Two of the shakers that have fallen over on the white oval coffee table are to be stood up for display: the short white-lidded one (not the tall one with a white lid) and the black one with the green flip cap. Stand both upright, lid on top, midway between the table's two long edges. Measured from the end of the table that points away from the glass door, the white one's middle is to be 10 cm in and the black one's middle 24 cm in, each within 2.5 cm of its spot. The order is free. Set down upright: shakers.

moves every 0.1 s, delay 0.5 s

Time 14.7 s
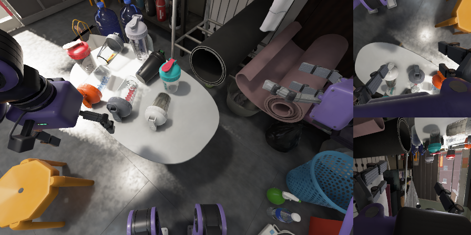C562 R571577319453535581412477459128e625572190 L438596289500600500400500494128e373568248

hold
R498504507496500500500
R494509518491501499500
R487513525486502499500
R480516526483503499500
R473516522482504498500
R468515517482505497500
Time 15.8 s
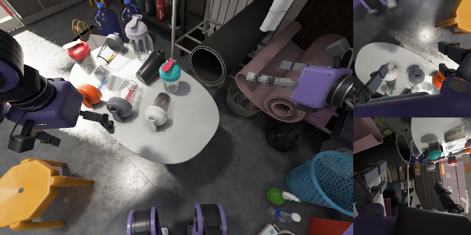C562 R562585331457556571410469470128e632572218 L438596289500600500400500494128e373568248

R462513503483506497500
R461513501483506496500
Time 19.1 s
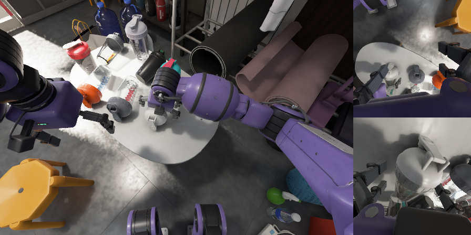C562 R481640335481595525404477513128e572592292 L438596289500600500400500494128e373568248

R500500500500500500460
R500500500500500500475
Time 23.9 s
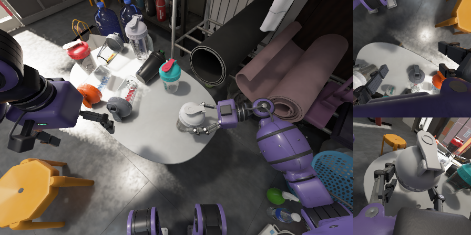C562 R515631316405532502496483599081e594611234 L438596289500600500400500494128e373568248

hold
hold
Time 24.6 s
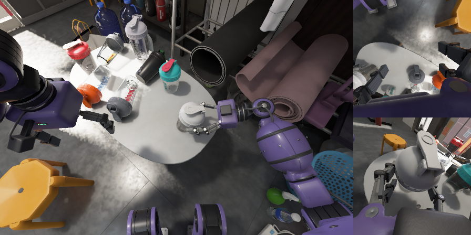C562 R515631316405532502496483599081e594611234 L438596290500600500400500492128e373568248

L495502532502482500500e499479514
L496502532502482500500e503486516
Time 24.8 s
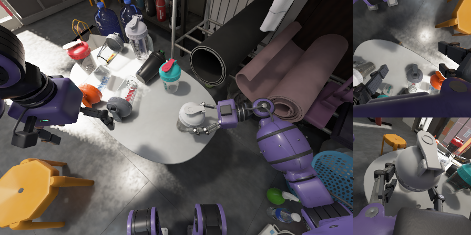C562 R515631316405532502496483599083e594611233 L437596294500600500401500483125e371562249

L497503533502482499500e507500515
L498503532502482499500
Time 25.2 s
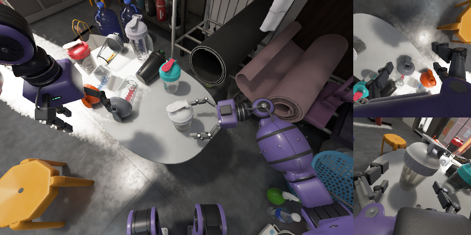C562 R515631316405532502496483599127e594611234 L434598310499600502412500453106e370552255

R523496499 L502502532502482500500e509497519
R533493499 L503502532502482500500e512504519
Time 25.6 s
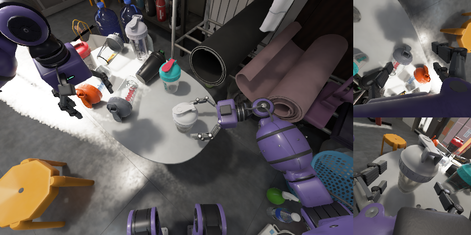C562 R515631316405532502496483599127e594611234 L433599323500600503426502433106e374555263

R543480497 L505502532502482499500
R541475496e519486495 L507503531502482499500
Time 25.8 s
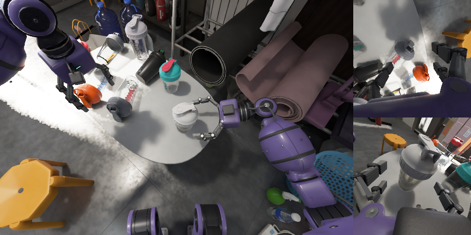C562 R522629316405533502496483598127e597610233 L434599332500600504439503421106e376553268

R536471496e516486496 L507503531502482499500
R530471495 L507503531502482499500
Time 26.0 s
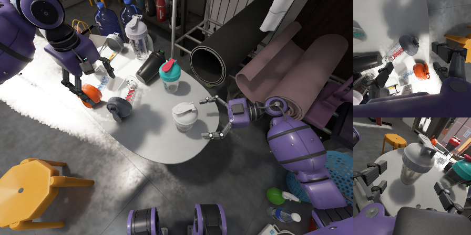C562 R531627316405533502497483599127e601607231 L435600339500600504451504413106e380555272

R525471495 L509503531502482499500
R521474496 L510504531502482499500
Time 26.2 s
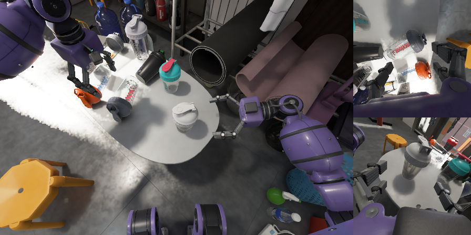C562 R539623315406533502497483599127e606603230 L436601344500600505460505408106e384557277

R516478497 L510504531502482499500
R508487498 L511504530502482499500
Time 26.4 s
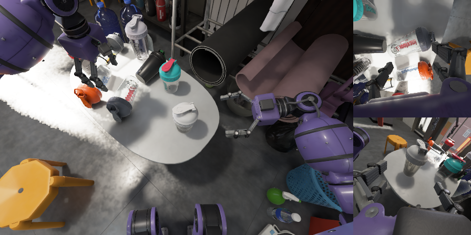C562 R547617314406533502497483599127e610600229 L437601351500600506474506404106e388559281

L512505529502482499500
L514505529502482498500
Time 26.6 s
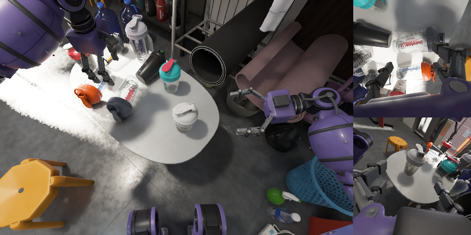C562 R554609313406533502497483599127e614597228 L440603360500600507492507401106e393560286

L515505529502482498500
L516506528502482499500
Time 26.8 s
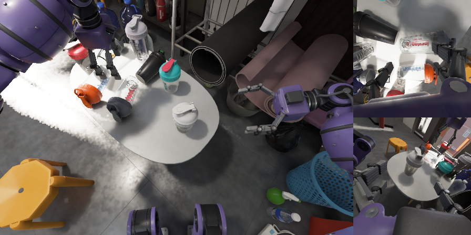C562 R557606312406533502496483599127e616594227 L441603365500600507502507400106e399561290

L517507527502482499500
L519507525502482498500
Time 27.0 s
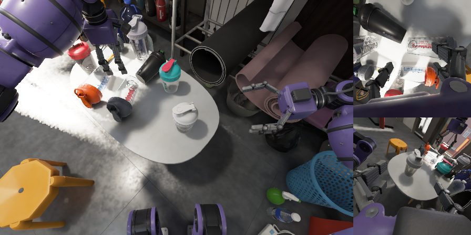C562 R557604312406533502496483599127e617594227 L444604372500600508517508402106e405562294

L521508523502483498500
L523511519502483498500
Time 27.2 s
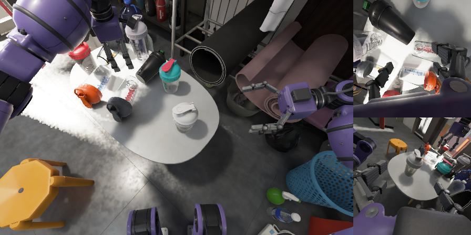C562 R557604312405533502496483599127e617594227 L448606380501600509534508406106e411561298

L525513513502483498500
L524513505502483498500
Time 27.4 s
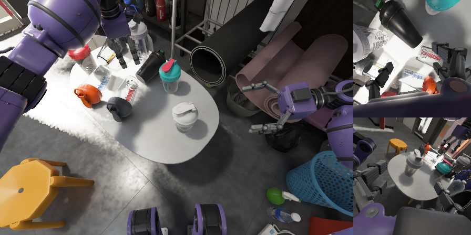C562 R557605312405533502496483599127e617594227 L452607386500600510547508412106e418561302

L521513498501486499500
L513509497501492499500
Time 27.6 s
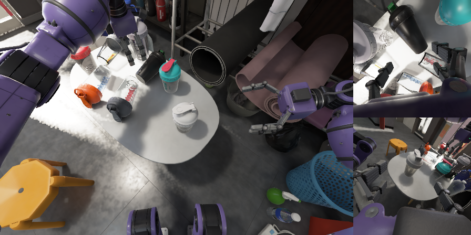C562 R557605312405533502496483599127e617594227 L455609390501599510556508417106e425560305

hold
hold
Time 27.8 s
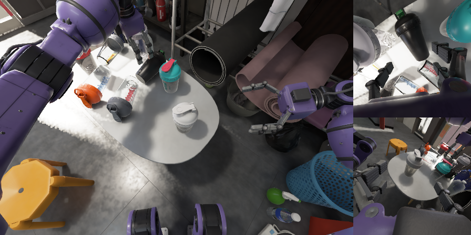C562 R557605312405533502496483599127e617594227 L461612393501599511567508426106e431560307

hold
R489510502500500501500
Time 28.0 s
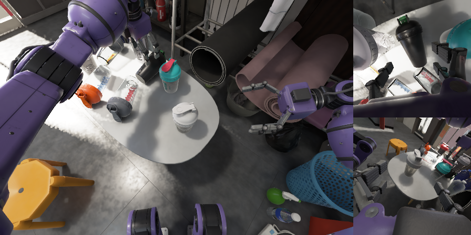C562 R557605312405532502496483599127e617594227 L466615392500599512576508435106e434562307

R477520503e486514503
R469526504e482518504
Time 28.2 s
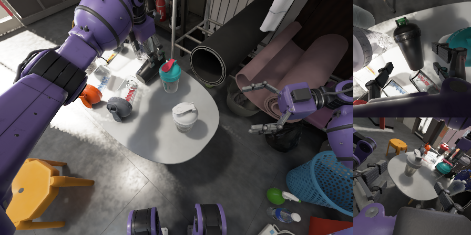C562 R557605312405532502496483599127e617594227 L466615392500599512577508436106e434563307

R464529505e481518505
R460530505e479517506
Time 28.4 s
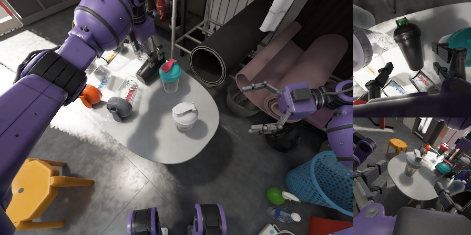C562 R557605312405532502496483599127e617594227 L466615392501599513576508436106e434563307

R458528504e478516505
R457525504e478516506
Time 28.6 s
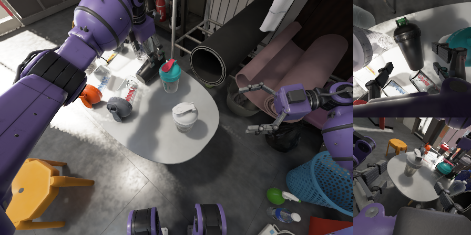C562 R550610313405531502496483599127e614597228 L466615392501599513576508436106e434563307

R457522503
R459518502
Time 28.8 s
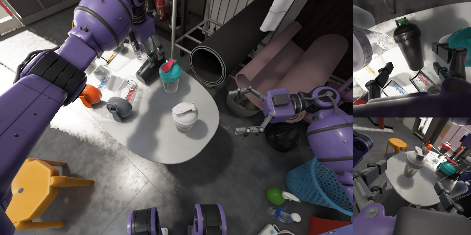C562 R542617314405531502496483598127e609601229 L466615392501599513576508436106e434563307

R463513502
R469510501
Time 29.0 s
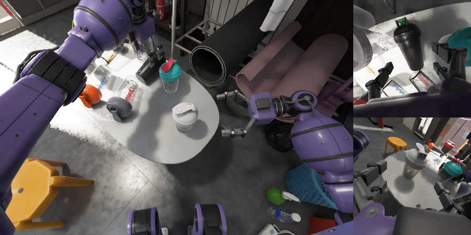C562 R534622315405531502496483598127e604605231 L466615392501599513576508436106e434563307

R474507501
R479505500e486507502
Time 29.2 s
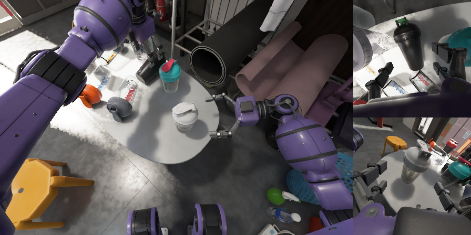C562 R525627316405531501496483598127e599608232 L466615392501599512576508436106e434563307

R484504500
R492502500
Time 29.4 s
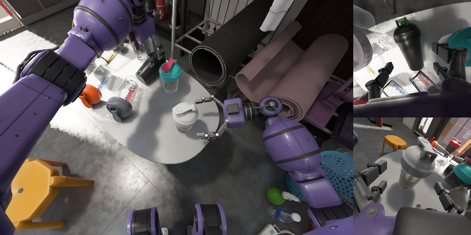C562 R516630316405531502496483598127e595610234 L466615392501599513576508436106e434563307

R498501500
hold
